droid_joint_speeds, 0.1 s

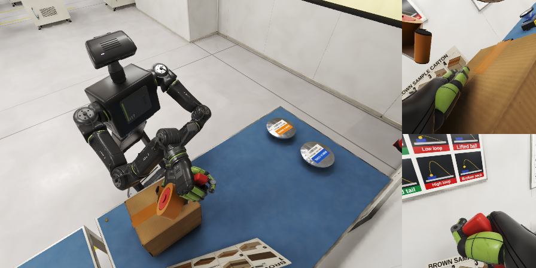R joints 71 12 -29 85 -8 -90 89, 700 -200 1273, 79 19 -59, 41 -87 27, 0, tips 53 68 90, 19 33 75, 6 32 76, -8 27 75, -18 27 76. L joints 61 5 -78 93 23 -52 46, 481 -199 965, 25 -29 -92, -62 69 -38, 25, tips 55 -104 74, 26 -142 98, 5 -145 110, -18 -141 101, -40 -123 85. Torso joints 460. Base. Camera 856 -420 1851, -43 51 -75, 79 61 -3

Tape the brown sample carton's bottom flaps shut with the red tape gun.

[0.15, -0.06, -0.19, -0.36, 0.91, 0.22, -0.27, 1.00, 0.000, 0.000, 0.000, 0.000, 0.000, 0.000, 0.000, 0.000, 0.000, 0.000, 0.000, 0.000, 0.000, 0.000, 0.000, 0.11, 0.05, 0.04, 0.18, 0.15, -0.22, -0.01, 0.72, 0.000, 0.000, 0.000, 0.000, 0.000, 0.000, -0.005, -0.017, -0.012, 0.000, -0.002, -0.013, 0.000, 0.000, 0.000, 0.004, 0.000, 0.000, 0.00]
